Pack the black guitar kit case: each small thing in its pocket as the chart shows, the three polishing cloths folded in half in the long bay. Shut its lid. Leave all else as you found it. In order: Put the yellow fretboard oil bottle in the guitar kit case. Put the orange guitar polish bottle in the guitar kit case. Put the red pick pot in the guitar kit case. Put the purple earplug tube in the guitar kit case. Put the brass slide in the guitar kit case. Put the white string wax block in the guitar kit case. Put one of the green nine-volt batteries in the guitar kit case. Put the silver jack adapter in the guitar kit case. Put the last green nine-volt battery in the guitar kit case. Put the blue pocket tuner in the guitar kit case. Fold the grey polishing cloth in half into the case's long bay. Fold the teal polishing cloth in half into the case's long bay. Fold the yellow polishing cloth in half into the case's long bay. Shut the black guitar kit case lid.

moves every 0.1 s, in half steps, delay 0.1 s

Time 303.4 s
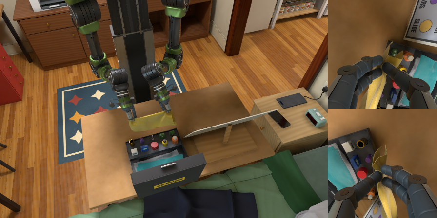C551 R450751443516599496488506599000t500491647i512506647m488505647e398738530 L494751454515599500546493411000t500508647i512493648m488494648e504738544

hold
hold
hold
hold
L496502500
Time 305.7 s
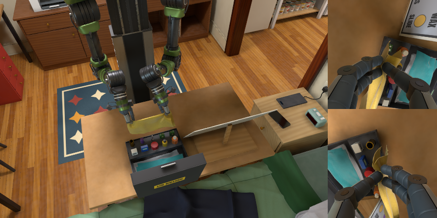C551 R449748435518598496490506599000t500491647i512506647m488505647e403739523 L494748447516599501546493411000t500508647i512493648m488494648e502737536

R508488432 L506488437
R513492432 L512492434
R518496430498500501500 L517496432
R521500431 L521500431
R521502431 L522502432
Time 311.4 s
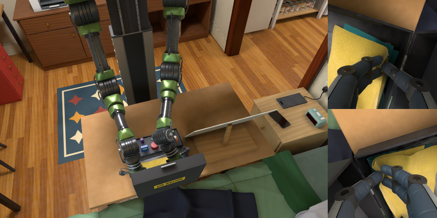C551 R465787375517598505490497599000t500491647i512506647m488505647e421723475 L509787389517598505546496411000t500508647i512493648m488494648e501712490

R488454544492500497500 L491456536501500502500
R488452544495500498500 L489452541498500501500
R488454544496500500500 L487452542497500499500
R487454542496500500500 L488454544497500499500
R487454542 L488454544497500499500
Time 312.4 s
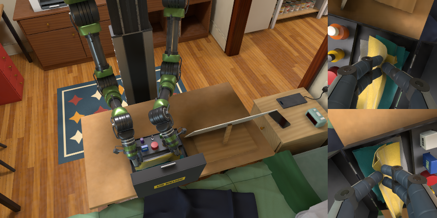C551 R460766391519598496491506599000t500491647i512506647m488505647e415732492 L505766404517599501545493411000t500508647i512493648m488494648e500725507

R503450492495500498500 L504450494495500498500
R509456475495500498500 L509456475495500498500
R513466462495500498500 L513466462495500498500
R515480453 L517480452
R517490447496500500500 L518490449496500500500
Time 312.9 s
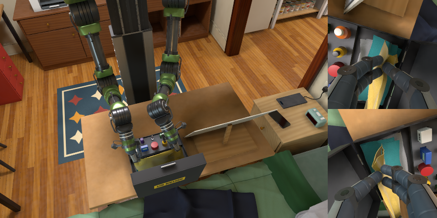C551 R462757387521598492491510599000t500491647i512506647m488505647e417730487 L506757400518598498545489411000t500508647i512493648m488494648e500722502

R516498450 L516496450
R514500455 L514498455
R511500465497500499500 L512500467497500499500
R509500475 L510500476
R506508482 L508508484
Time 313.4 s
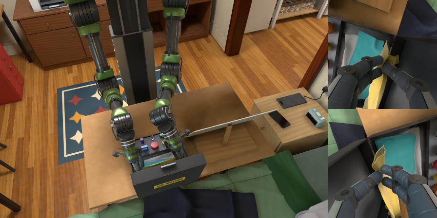C551 R465756376521597491491511599000t500491647i512506647m488505647e420726479 L509756389519598496545488412000t500508647i512493648m488494648e501717495

R505516487 L505516487
R503528492 L503528492
R502534499 L502534499
R499536509500500500500 L499536509
R495536519 L497534519500500500500
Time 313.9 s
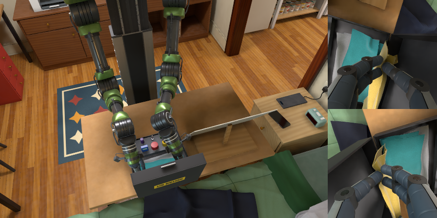C551 R466760373521597490491512599000t500491647i512506647m488505647e420725478 L510760386519598496545488412000t500508647i512493648m488494648e501716493

R494534526503500501500 L492532527503500501500
R491530530 L492530532
R492530532503500501500 L492530532503500501500
R492530532503500501500 L492530532503500501500
R492530532504500500500 L492532532504500500500
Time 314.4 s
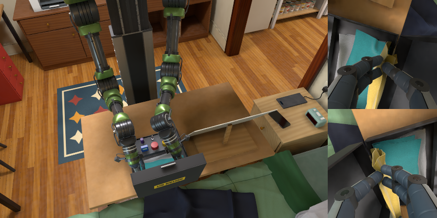C551 R464768378521598492491510599000t500491647i512506647m488505647e418728484 L508768391518598497545489411000t500508647i512493648m488494648e501720498

R492530532 L492530534
R490530532503500501500 L492530534503500501500
R490530532503500501500 L492530534503500503500
R492530532503500503500 L490530532
R492530532505500502500 L492530532505500502500
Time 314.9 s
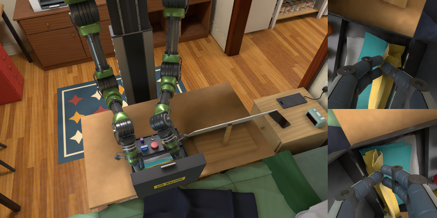C551 R462774385520598495491507599000t500491647i512506647m488505647e416731489 L507774398517599500545492411000t500508647i512493648m488494648e501723503

R492532532505500502500 L492530532
R492530532 L492530532504500500500
R492530532504500500500 L492530532504500500500
R492530532505500502500 L492528532504500500500
R492530532505500502500 L492530534505500502500
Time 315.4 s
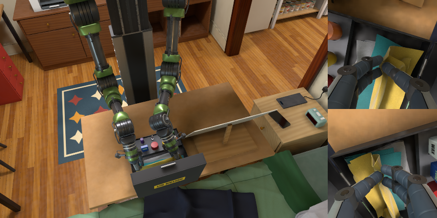C551 R460781391519598498491504600000t500491647i512506647m488505647e415733493 L505781404517599503545495411000t500508647i512493648m488494648e500725507

R490528532 L492530534505500502500
R490526532503500501500 L492526532
R493520529503500501500 L493520529503500501500
R493516525 L493516525503500501500
R495512519503500501500 L494510518
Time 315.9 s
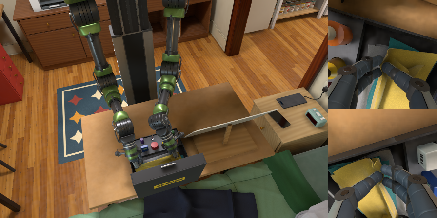C551 R458786397518598501491501600000t500491647i512506647m488505647e413734498 L503786410515599506545499411000t500508647i512493648m488494648e500728511

L496506512
hold
hold
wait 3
R499498503 L502500504
hold
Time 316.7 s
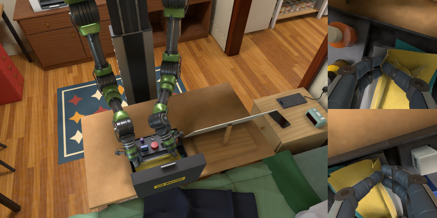C551 R458787399518598502491500600000t500491647i512506647m488505647e413735499 L502787412515599507545499411000t500508647i512493648m488494648e500728512

hold
hold
Rm500489495 L500500504502500499500t500486493
R499502503t500512494i500492496m500492496 Lt500489495i500509496m500509496
Rt500500497i500503498m500503498 Lt500501498i500498498m500497498
Rt500493498i500509499m500510499 Lt500508499i500492499m500491499
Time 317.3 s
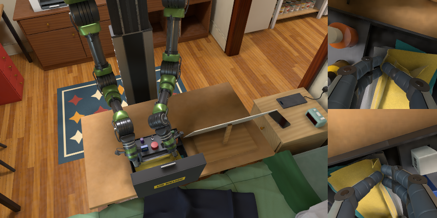C551 R458787399518598502491500600000t500491647i512506647m488505647e413735499 L502787412515598508545500411000t500508647i512493648m488494648e500728512

Rt500491499i500510500m500511500 L499500503500498500500t500509499i500491499m500490499
Lm500491500
Rt500496500i500504500m500504500 Li500496500m500496500
Rt500499500
hold
hold
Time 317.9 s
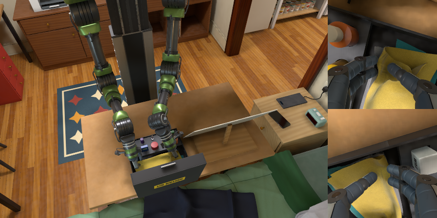C551 R458787399518598502491500600016t500483645i512516646m488516646e413735499 L502787412515598508546500411016t500517646i512484647m488484647e500728511

R500498504 L502498504
R500498506 L500496506
R498494510 L499494509
R497492514 L497492514
R496486517 L496488517
R497482519 L495484519
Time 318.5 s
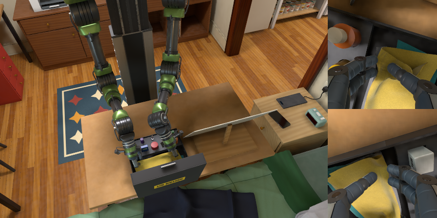C551 R457786401518598502491500600016t500483645i512516646m488516646e412735500 L502786414515598508546500411016t500517646i512484647m488484647e500729513

R496478517 L495478519
R496476517m500501500 L496476517t500501500m500499500
R496472512 L497472514
R498466510t500498500i500502500m500502500 L498466510t500502500i500498500m500498500
R499454503 L499454503
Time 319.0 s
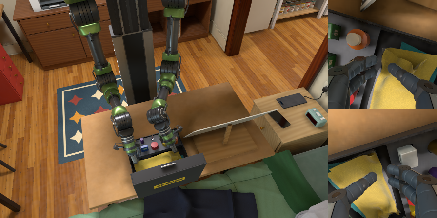C551 R457780403518598502491500600017t500483645i512516646m488517646e411736502 L501780416515598508546500411017t500518646i512484647m488483647e500730515

R501444497t500496500i500504500m500503500 L501444497t500503500i500496500m500497500
R503438492 L503436492
R504440490 L504440490m500498500
R503458492 L503458492
L503478497
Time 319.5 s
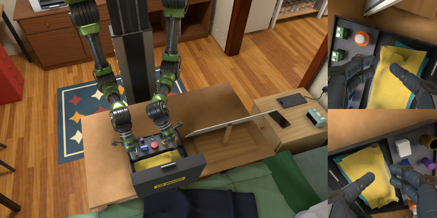C551 R457768401518598501491500600024t500479645i512520646m488519646e413735499 L501768414515599508546500411023t500521646i512480647m488480647e500728512

R501496502
hold
hold
R500488500498500501500 L495518493498500501500t500499500i500501500m500501500
R501474497496500502500m500501500 L491538484499500503500
R501456493494498502500 L485556474
